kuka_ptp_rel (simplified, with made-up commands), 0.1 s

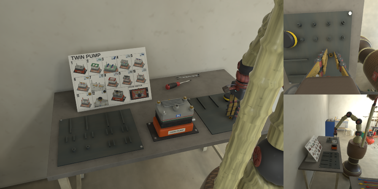R joints 21 12 39 95 0 34 63, 510 -179 834, 0 0 -100, -99 -11 0, 25. Torso joints 175. Base. Camera -275 417 1582, 80 -12 -59, -15 -99 0

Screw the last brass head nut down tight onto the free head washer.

PTP_REL {A1 0.01, A2 0.10, A3 0.17, A4 0.05, A5 0.00, A6 -0.31, A7 -0.01}
